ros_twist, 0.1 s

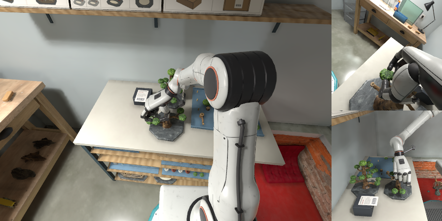R 510 228 118, -12 0 -99, -7 100 1, 19, tips 24 38 153, 24 95 154, 9 63 95, -14 59 84, -30 58 77. Base. Camera 18 159 786, 65 2 -76, 3 -100 0

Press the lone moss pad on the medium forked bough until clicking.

twist: {linear: {x: 0.000, y: 0.000, z: 0.000}, angular: {x: 0.00, y: 0.00, z: 0.00}}
gripper: {position: 0.004}
thumb: {thumb_x: 0.000, thumb_y: 0.011, thumb_z: -0.010}
index: {index_x: 0.000, index_y: -0.011, index_z: -0.009}
middle: {middle_x: 0.000, middle_y: 0.000, middle_z: -0.021}
ring: {ring_x: 0.002, ring_y: 0.006, ring_z: -0.016}
little: {little_x: -0.003, little_y: 0.010, little_z: -0.005}
cmd_vel: {linear: {x: 0.000, y: 0.000}, angular: {z: 0.00}}
